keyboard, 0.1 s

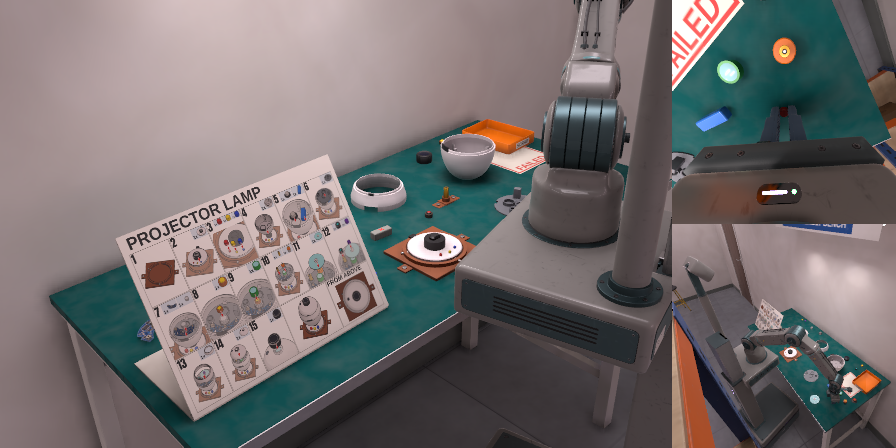R 577 772 1635, 0 100 -1, 99 0 12, 12. Base. Camera 790, -2 48 88, 100 5 0

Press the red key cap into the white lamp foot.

> r3 x12
